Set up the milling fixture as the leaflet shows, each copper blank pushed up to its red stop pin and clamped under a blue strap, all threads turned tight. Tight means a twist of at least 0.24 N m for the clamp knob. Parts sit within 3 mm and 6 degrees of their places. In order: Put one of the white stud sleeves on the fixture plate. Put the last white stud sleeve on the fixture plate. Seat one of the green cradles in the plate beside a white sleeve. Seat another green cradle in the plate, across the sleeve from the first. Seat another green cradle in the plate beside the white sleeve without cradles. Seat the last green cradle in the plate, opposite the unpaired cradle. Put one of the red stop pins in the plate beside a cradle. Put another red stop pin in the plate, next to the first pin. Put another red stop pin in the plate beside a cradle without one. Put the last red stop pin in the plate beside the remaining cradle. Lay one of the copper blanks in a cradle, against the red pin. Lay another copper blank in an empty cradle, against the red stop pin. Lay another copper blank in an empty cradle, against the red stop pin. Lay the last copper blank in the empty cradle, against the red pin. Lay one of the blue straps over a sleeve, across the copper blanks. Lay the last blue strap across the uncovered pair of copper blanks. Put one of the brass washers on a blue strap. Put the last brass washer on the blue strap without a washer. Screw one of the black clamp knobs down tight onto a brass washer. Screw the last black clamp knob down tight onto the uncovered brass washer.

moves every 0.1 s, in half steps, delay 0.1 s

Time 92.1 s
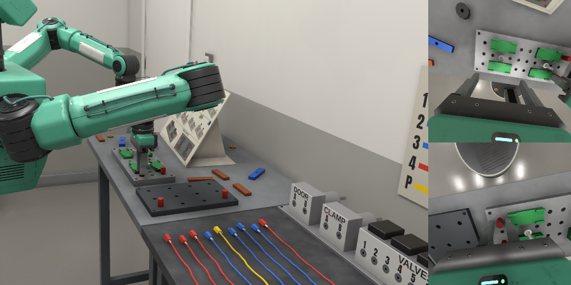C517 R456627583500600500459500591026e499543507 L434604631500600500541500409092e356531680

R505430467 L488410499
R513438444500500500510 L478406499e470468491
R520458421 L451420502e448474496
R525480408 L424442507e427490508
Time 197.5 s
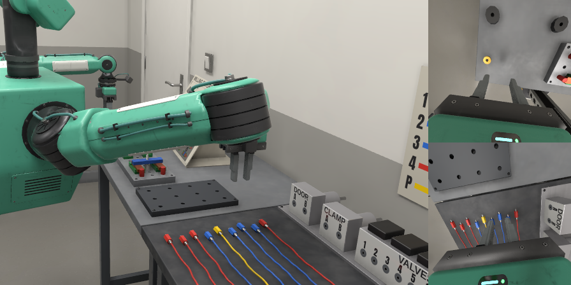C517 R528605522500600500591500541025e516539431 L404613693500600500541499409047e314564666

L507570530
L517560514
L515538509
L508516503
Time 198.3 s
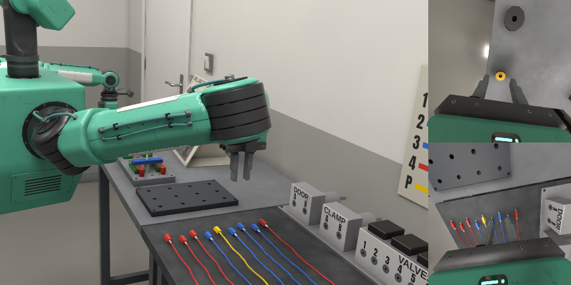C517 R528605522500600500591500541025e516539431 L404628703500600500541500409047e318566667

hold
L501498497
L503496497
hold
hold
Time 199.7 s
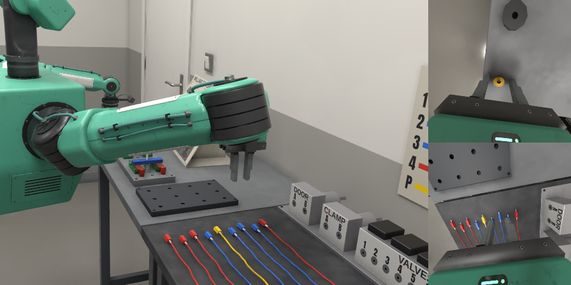C517 R528605522500600500591500541025e516539431 L405634702500600500541500409047e319565668

hold
hold
hold
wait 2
L499470498
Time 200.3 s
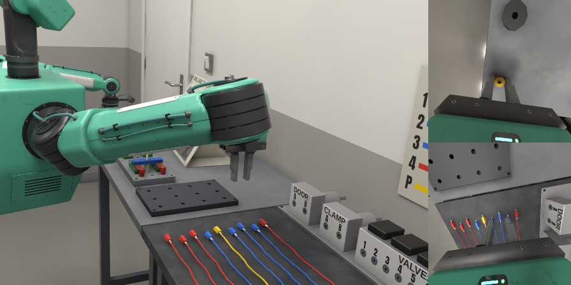C517 R528605522500600500591500541025e516539431 L405634702500600500541500409024e319565668

L499442498
L500422496
L504414489
L515414469
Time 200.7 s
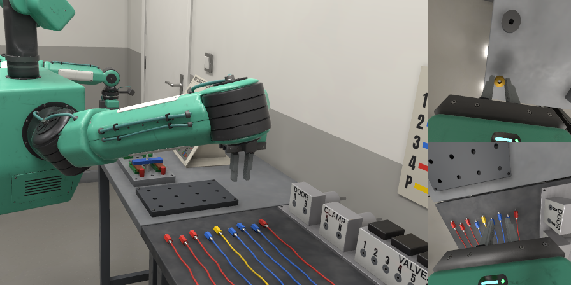C517 R528605522500600500591500541025e516539431 L405624702500600500541500409024e318564667

L527426447
L538454427
L546478415e528478510
L548492409e535476511
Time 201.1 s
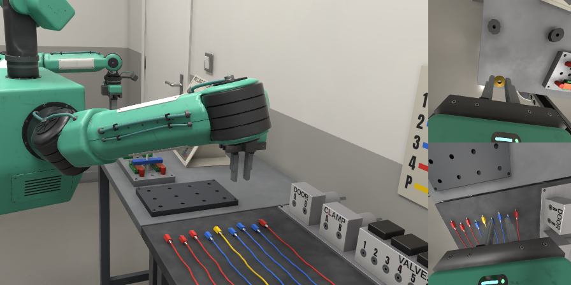C517 R528605522500600500591500541025e516539431 L411609692500600501541501409024e321561668

L548496409e540476511
L546498410
L548498409
L548498409
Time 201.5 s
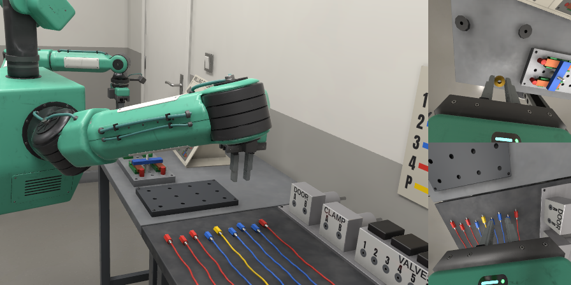C517 R528605522500600500591500541025e516539431 L423608670500600501541501409024e331555671

L546498410
L546498410e567470508
L546498410e572466506
L546498415e574474505
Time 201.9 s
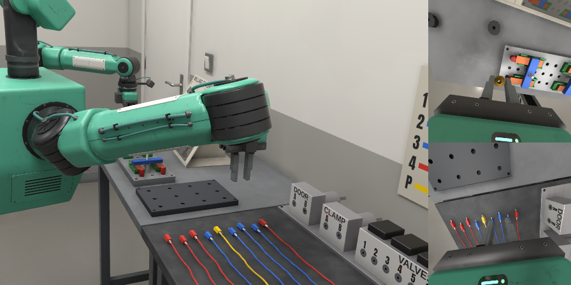C517 R528605522500600500591500541025e516539431 L432609653500600501541501409024e341551673

L539504424e571480502
L528514444
L516522462
L505524482
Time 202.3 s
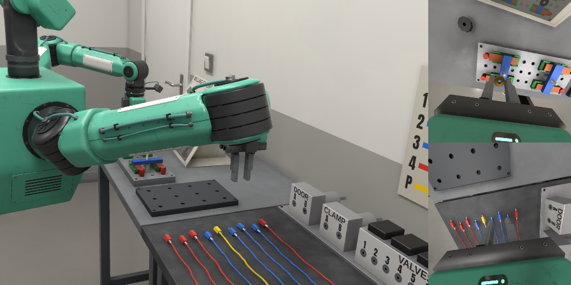C517 R528605522500600500591500541025e516539431 L441611636500600500541501409024e357547673

L500522496
L498512501
hold
L497498499
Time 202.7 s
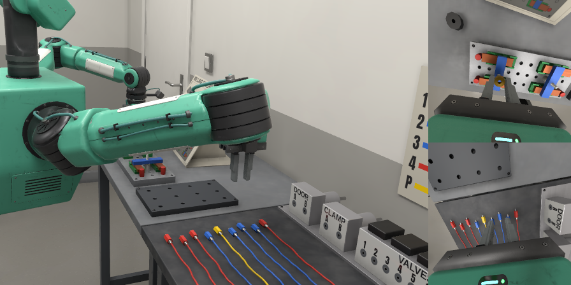C517 R528605522500600500591500541025e516539431 L442615635500600500541500409024e358548674

hold
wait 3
L496498502
hold
hold
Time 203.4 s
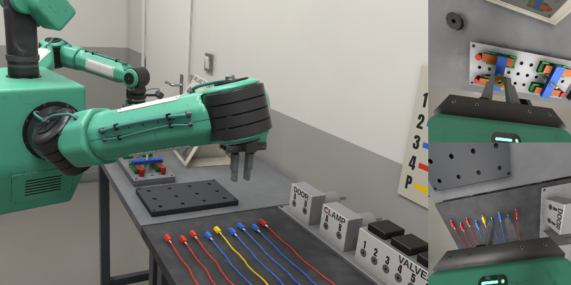C517 R528605522500600500591500541025e516539431 L442615635500600500541500409024e358548674

hold
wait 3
L497502499
L500506500
L500508500
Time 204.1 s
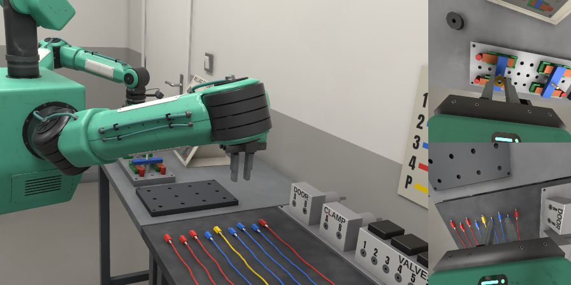C517 R528605522500600500591500541025e516539431 L442616635500600500541500409024e358548674

L500508500
L497508499
L497508499
L497508499
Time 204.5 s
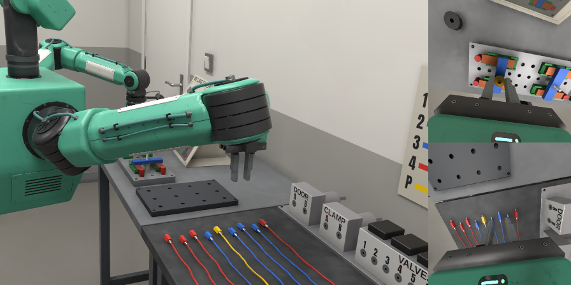C517 R528605522500600500591500541025e516539431 L442618635500600500541500409024e358549674

L497510499
L497510499
L499508498
L499508498
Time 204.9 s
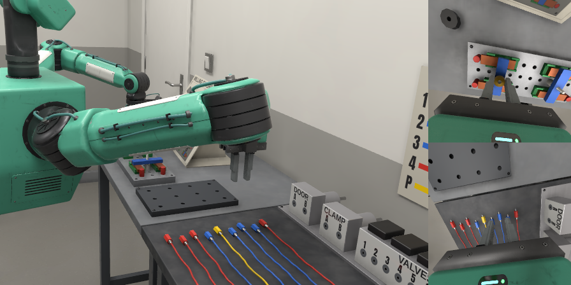C517 R528605522500600500591500541025e516539431 L442620635500600500541500409024e359550674

L497508499
L497506499
hold
hold
L497500499500500500513
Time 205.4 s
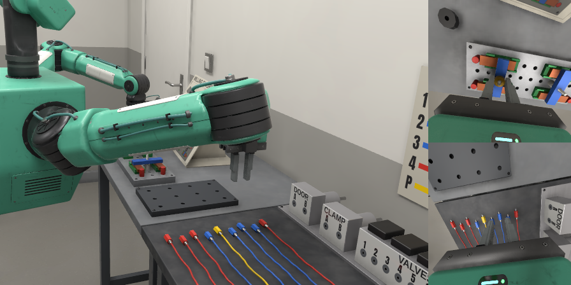C517 R528605522500600500591500541025e516539431 L442621635500600500541500409024e359551674

hold
L497498499
hold
hold
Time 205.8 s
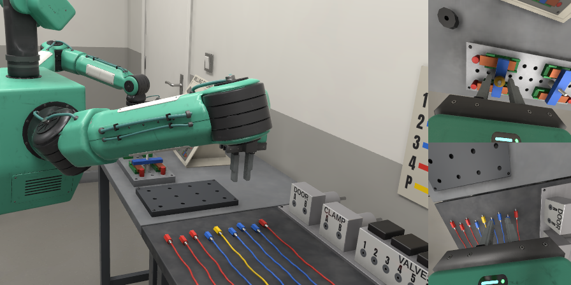C517 R528605522500600500591500541025e516539431 L442621635500600500541500409037e359551674

hold
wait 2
L498472501500506500500e498482496
L498444501500512500500
L500422500502528499500
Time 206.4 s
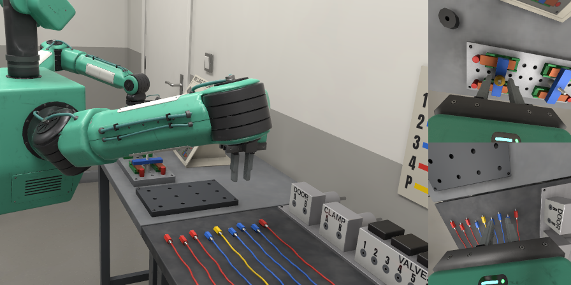C517 R528605522500600500591500541025e516539431 L442617635500600500538500408037e358548674

L500410500504544498500
L500400500505552498500
L500398500505554498500e493462490
L500398500505556498500
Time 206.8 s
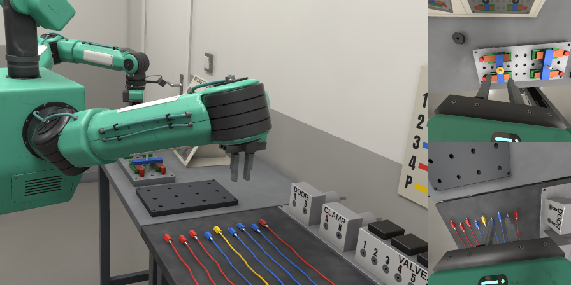C517 R528605522500600500591500541025e516539431 L442600635502600502511502401037e356544673

L501398502506556499500
L503400507506556499500
L511402515506556499500e512468488
L526418534509556500500
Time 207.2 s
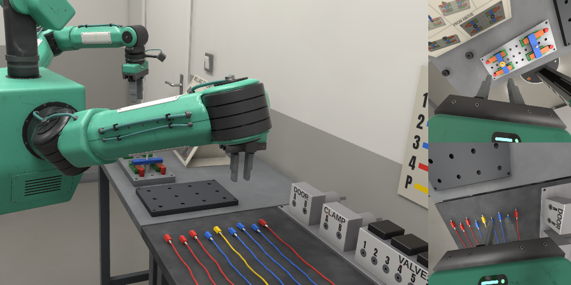C517 R528605522500600500591500541025e516539431 L443578636505600506469507405037e356536670

L542440556509554500500
L554468573507554501500
L559490579510556502500e539504500
L560500583512556501500e543504499
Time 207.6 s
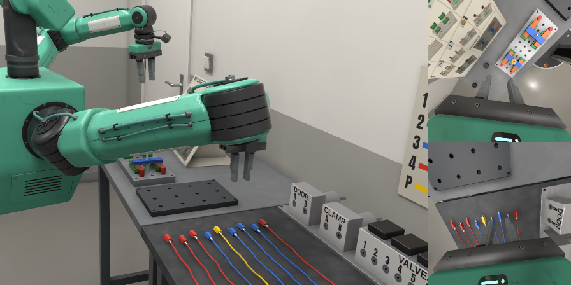C517 R528605522500600500591500541025e516539431 L453564650507599509429511431037e364533669

L560500583512554501500e546508500
L560500583510554502500e549510498
L560500583510556502500e553510496
L562502582512556503500e556508493
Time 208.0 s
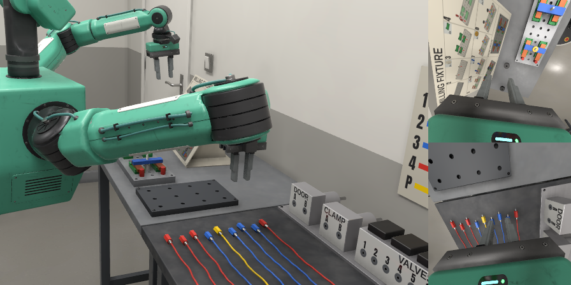C517 R528605522500600500591500541025e516539431 L465563666509599512409513462037e371535669

L562502582514554503500e559504490
L560500583514554503500e560504487
L560500583512556503500e569506483
L560500583513556505500e575506478
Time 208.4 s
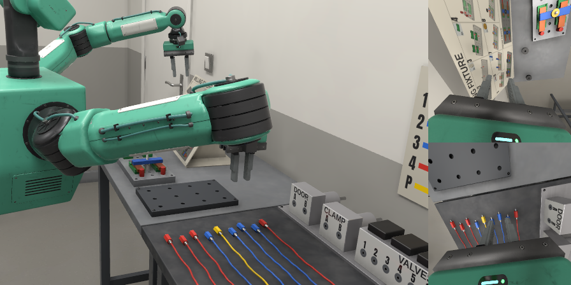C517 R528605522500600500591500541025e516539431 L479563684511598515401511504037e383535667

L559502581515554504500e583508475
L556500574515548504500e584508468
L548502564513542505500e585508461
L534500548511532504500
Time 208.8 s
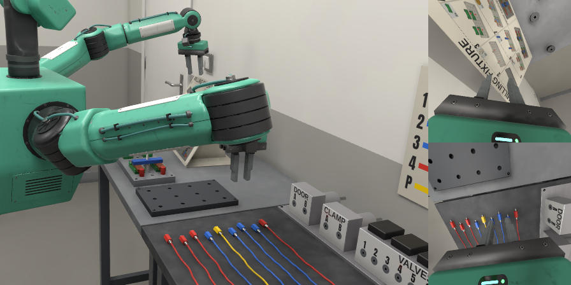C517 R528605522500600500591500541025e516539431 L492564701514597518410505543037e399537661

L521500532507520501500
L510498518504510500500
hold
hold
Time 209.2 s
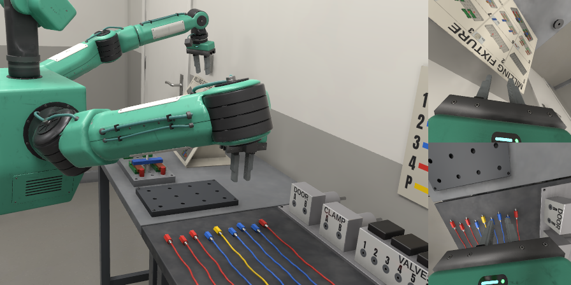C517 R528605522500600500591500541025e516539431 L498564709515597520419500559037e411537655

L496500500
hold
hold
R490500533507504506515
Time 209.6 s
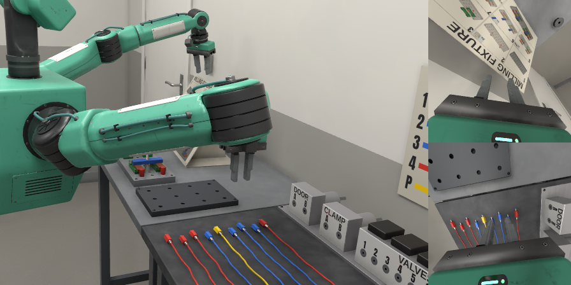C517 R528605522500600500591500541025e516539431 L498564709515597521419500558037e411537655

R485500570516508512500
R479500597523510518500e524496555
R476500609527510521500e525498563
R474498614527512523500e527506567
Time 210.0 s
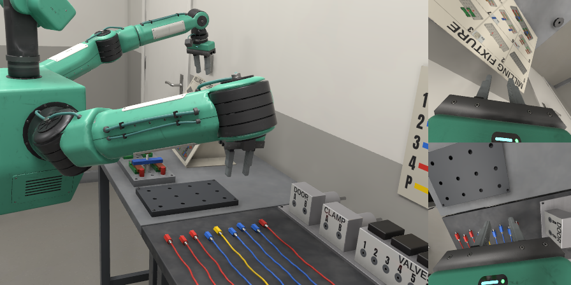C517 R525606538490599512593505536040e521538441 L498564709515597521419500558037e411537655

R475498613528512525500e527514567
R476498615526512526500e527520567
R476496615526512526500e526526569
R474496616526512526500e523532568
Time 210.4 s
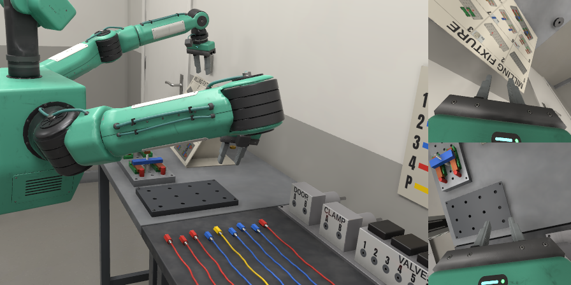C517 R520606563474591532594517530040e526542456 L498564709515597521419500558037e410537656

R475496613527512527500e522538569
R475494613527510527500e520544570
R477494613527510527500e518550575
R477494613525510528500
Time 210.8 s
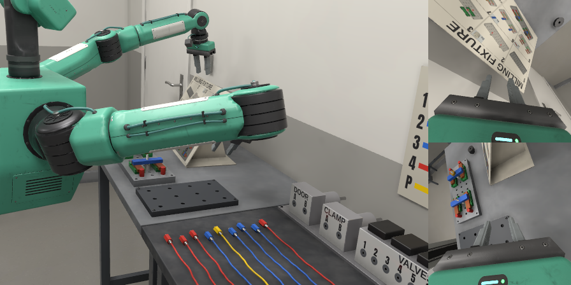C517 R515605588460577550591530527040e530550471 L498564709515597521419500558037e410537656

R479494612524510529500
R478494605523508527500
R480494594521508523500
R486494572517506519500
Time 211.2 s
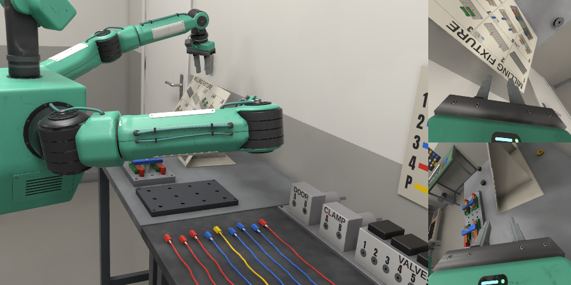C517 R511605612449558564585544527040e531563486 L498564709515597521419500558037e410537656

R489496550513504514500
R487502534
R482512528
R476516526
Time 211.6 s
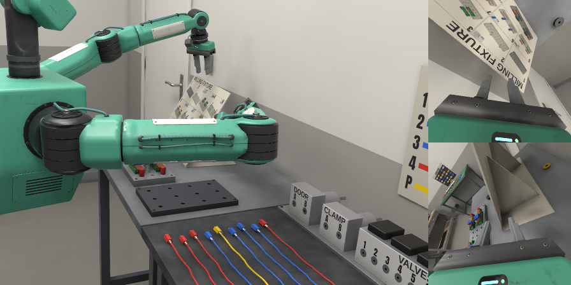C517 R508605622446549569582550529040e531568492 L498564709515597521419500558037e410537656

R473520529501500502500
R476520530e494512537
R475520528
R476518526
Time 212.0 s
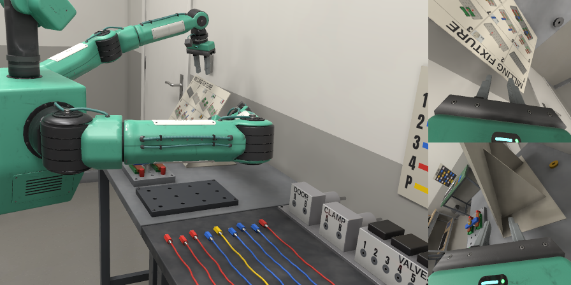C517 R503610629446548569581550529040e530570499 L498564709515597521419500558037e410537656

R479514522
R488508512
hold
R498498496
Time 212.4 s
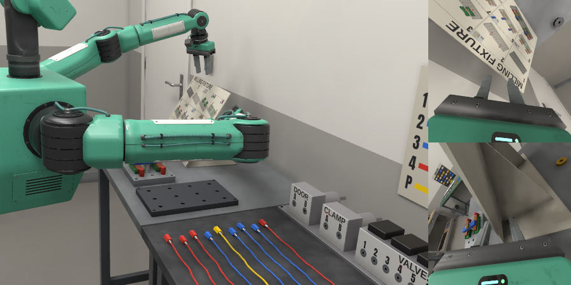C517 R499613634446549569582550529040e528572504 L498564710515597521419500558037e410537656

R498496496500500500460
hold
hold
hold
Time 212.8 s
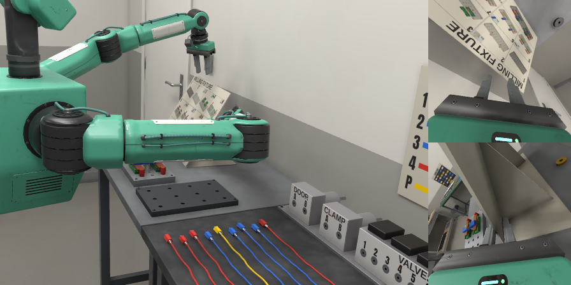C517 R499613634446548569581550529006e528572504 L498564709515597521419500558037e410537656

hold
hold
R489500494
R480500489
R474500485
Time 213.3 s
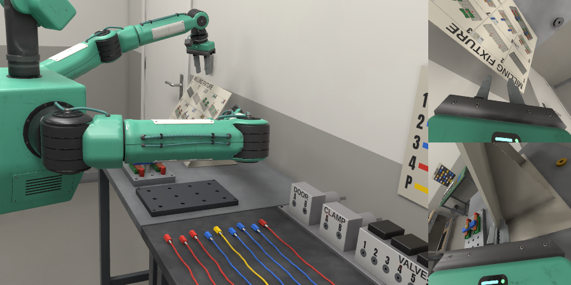C517 R498613633447548569582550528003e529571503 L498564709515597521419500558037e410537656

R472500486
R473500488
R475500489
R483500492
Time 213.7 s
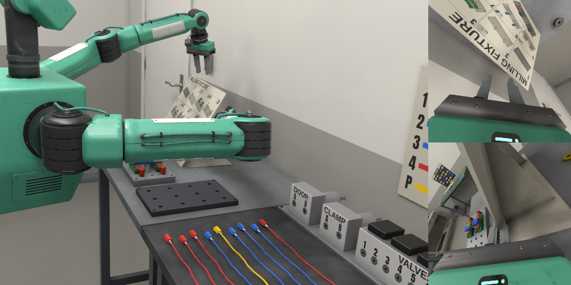C517 R493613631447548569582550528003e529569501 L498564709515597521419500558037e410537656

hold
hold
R497500497498498501537
hold
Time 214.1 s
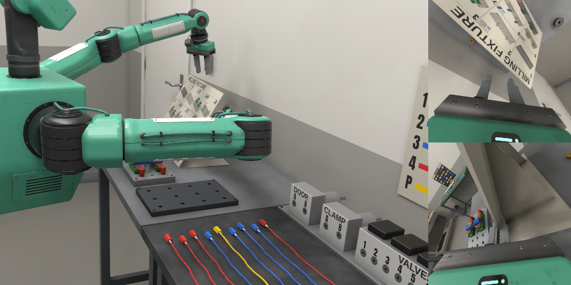C517 R492613630447548569582550528007e529569501 L498564709515597521419500558037e410537656

R497500497
R497498499500500500500
R500496496
R512486482
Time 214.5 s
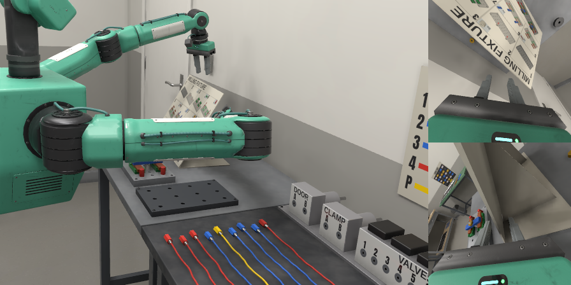C517 R492613630446549569582550528040e529569501 L498564709515597521419500558037e410537656

R524474465
R531468456
R534466452
R528470459
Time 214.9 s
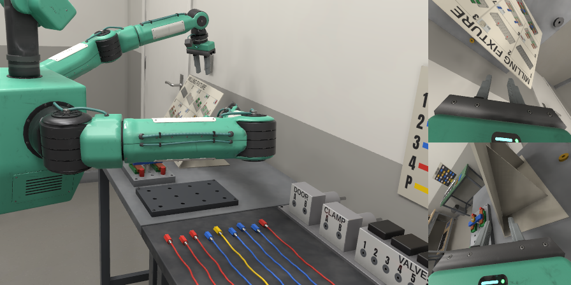C517 R497608623446549569582550528040e530567494 L498564709515597521419500558037e410537656

R521478469
R510488483
hold
R499498498
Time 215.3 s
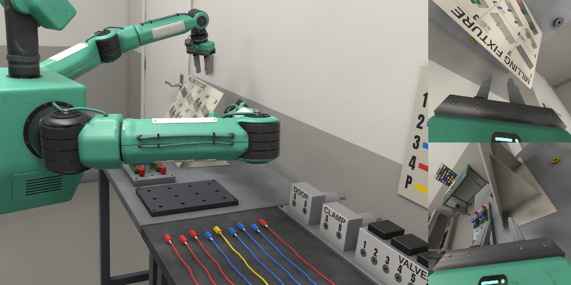C517 R501604618446549569582550528040e532566488 L498564709515597521419500558037e410537656

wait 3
R498498496
hold
hold
R499498498
hold
hold
L478504479497484497500
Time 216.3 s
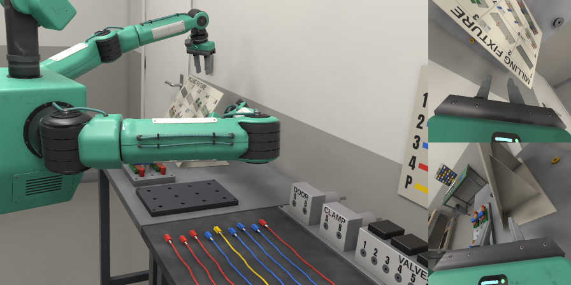C517 R502604618446549569582550528040e532566487 L498564709515597521419500558037e410537656

L454510459491466495500
L435512446487456495500
L429514437485448496500e419506535
L426516432485444496500e421504530
